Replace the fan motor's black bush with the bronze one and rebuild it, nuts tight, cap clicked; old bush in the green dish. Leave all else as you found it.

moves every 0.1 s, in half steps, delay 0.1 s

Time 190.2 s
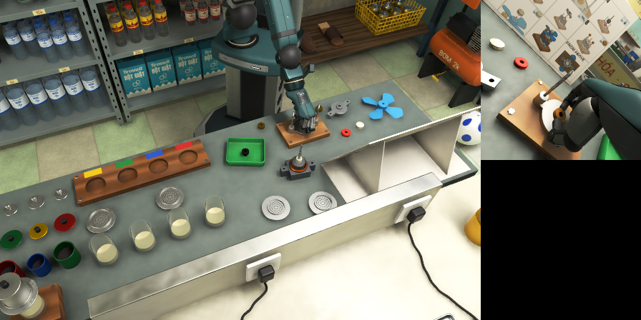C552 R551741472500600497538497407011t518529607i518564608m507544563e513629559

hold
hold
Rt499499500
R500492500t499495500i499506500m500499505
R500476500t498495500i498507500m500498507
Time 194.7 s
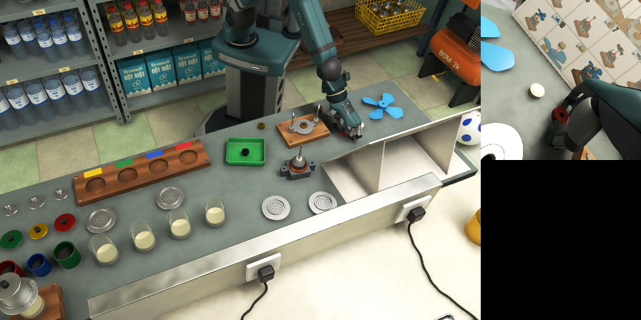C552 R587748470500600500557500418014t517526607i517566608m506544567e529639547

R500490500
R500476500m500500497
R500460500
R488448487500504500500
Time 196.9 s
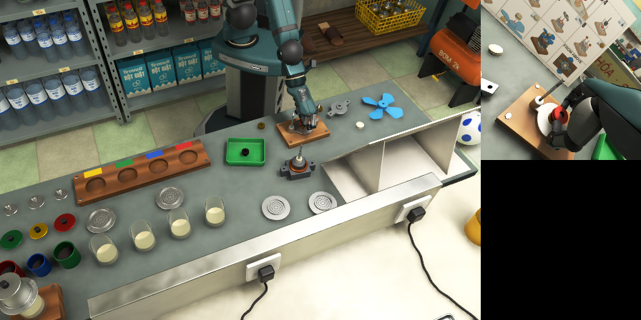C552 R552737472500600500537500407015t517526607i517567608m506545563e512629561

R499510503496498500500
R499512503
R500510500
R500508500
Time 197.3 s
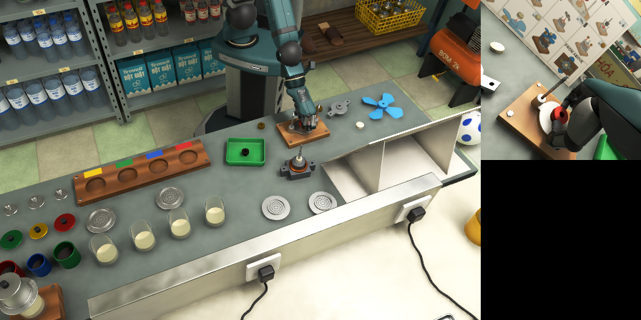C552 R551739472500600498538499408015t517526607i517567608m506545563e512629560

R500504500
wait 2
Rt500501500i501497499
Rt500501500i500499500
Rt500498500i500502500
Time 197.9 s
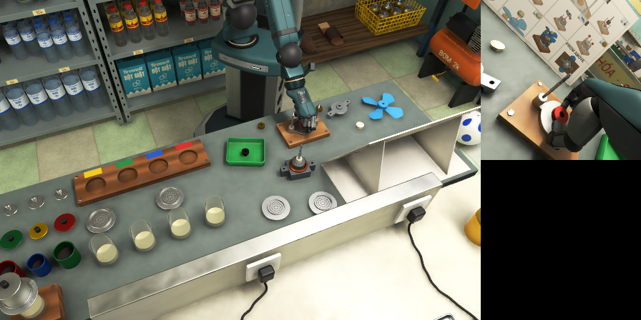C552 R552740472500600498538499408015t518526607i518567608m506545563e513629559

Rt499495500i499504500
hold
Rt500498500i500503500m500500501
Rm500499505
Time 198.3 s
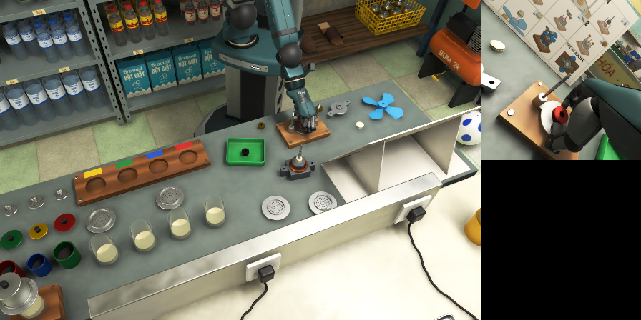C552 R552740472500600498538499408021t517521607i517571608m506545563e513629559

R500500500t500501500m500500506
R500490500t499498499i499503499m500500506
R500470500502500499500m500500506
R500458500502502499500m500499505
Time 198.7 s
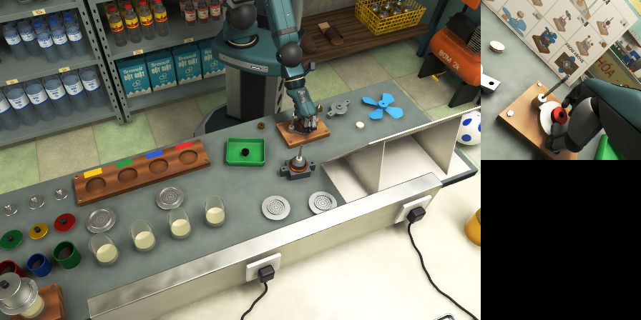C552 R552738472500600499538499408023t516521606i517573608m506544570e512629560

R500458500502502499500t500499500
R500470500502502499500
R500484500
hold
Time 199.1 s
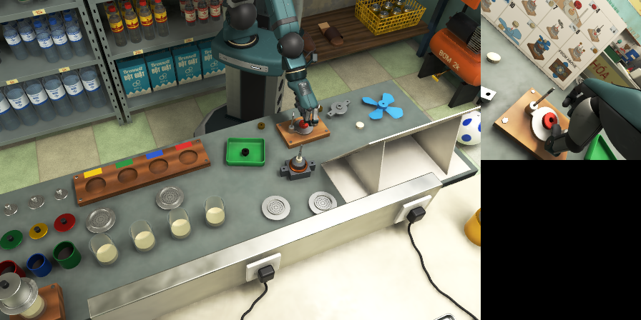C552 R552731472500600500537500407025t516519606i516574607m506543574e511627564

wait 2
Rt500500501i500501502m500500501
Rt501496509i500507511m500501512
Rt503486516i501519517m499510532
Rt500475515i505526513m499538546
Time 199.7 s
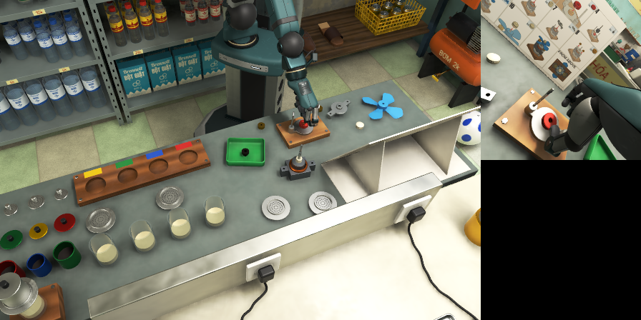C552 R552730472500600500537500407030t517517612i516580616m506543582e511627565

Rt500474508i507520505m501560537
Rt498484501i504509500m501546517
Rt498492499i503504499m501528502
Rm501511499
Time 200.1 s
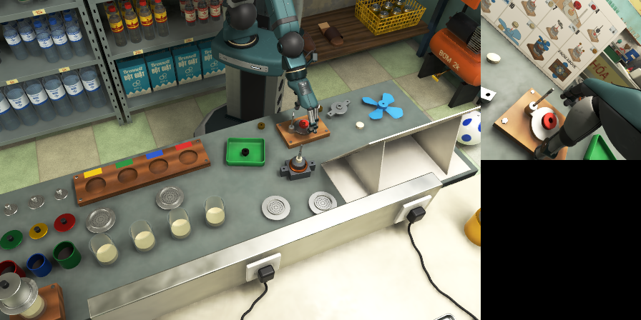C552 R552730472500600500537500407096t517490623i522604625m506598626e511627565

Ri502501500
Rm500502500
hold
R500496500
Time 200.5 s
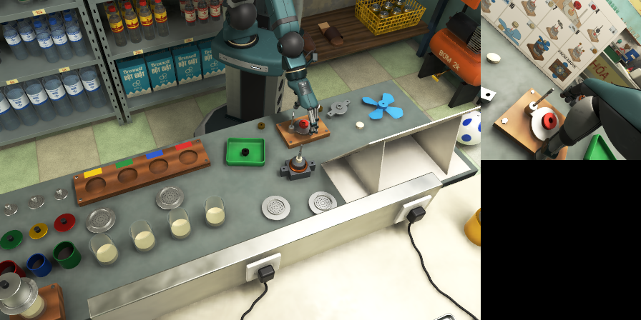C552 R552730472500600500537500407096t515487623i524606624m507606625e511627565

R500488500
R496470491t500512501i500489501m500488500
R493446473501502502500i500488501
R490434450500506500500t500514501i500488500m500488500
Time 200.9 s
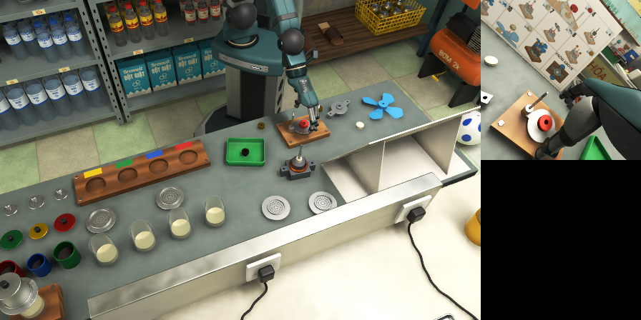C552 R551726470500600500536500407090t515494624i524598626m506600625e510627566

R487434432500508500500t500512500i500489500m500488500
R484442418500510500500t500513500i500488500m500488500
R480452409500510500500t500502500i500499500m500497500
R478460405500510500500t500514499i499494499m500494499
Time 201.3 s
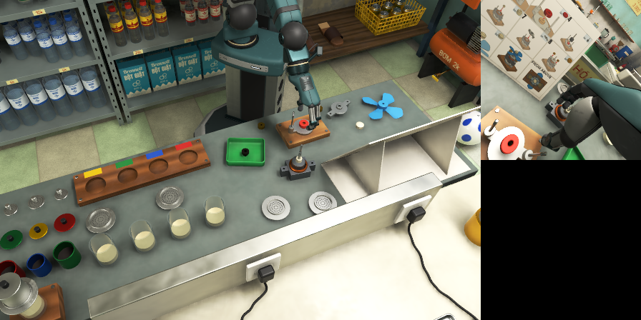C552 R549713455500600500531500405060t515509624i524584626m506585625e510628561

R479468403500508500500t500504500i500496500m500496500
R480482411498508501500t501517498i499490499m500490498
R483504427t500498500i500499500m500498500
R486514451498504501500
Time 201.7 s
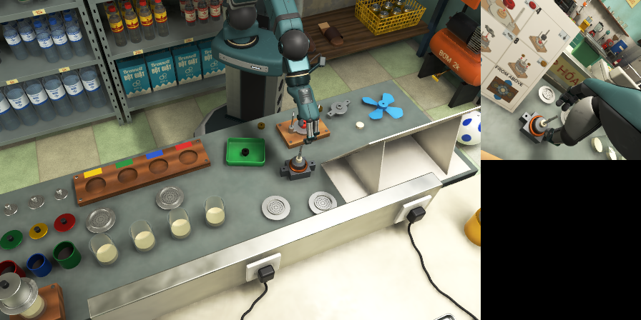C552 R545707436500600501525501403042t516521624i523578625m506578624e512634547

R493512479m500503501
hold
R498500501t500498500
hold
